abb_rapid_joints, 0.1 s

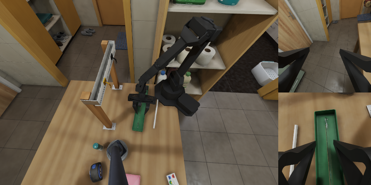R joints 65 -13 151 47 40 80, 71 -218 37, -35 38 -86, 78 63 -4, 38. L joints -72 -51 145 64 87 66, 267 518 249, 86 -26 -45, -42 -86 -31, 66. Camera -108 -46 654, 40 -35 -85, -66 -75 0
T_ROB_R: MoveAbsJ [65.1,-12.9,150.5,47.3,40.0,80.3], vmax, fine, tool0;
T_ROB_R: g_MoveTo 38.2;
T_ROB_L: MoveAbsJ [-72.1,-50.6,145.3,63.7,86.7,66.3], vmax, fine, tool0;
T_ROB_L: g_MoveTo 66.0;

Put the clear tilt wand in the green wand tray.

T_ROB_R: MoveAbsJ [62.8,-18.6,148.7,41.4,46.4,86.0], vmax, fine, tool0;
T_ROB_R: g_MoveTo 52.2;
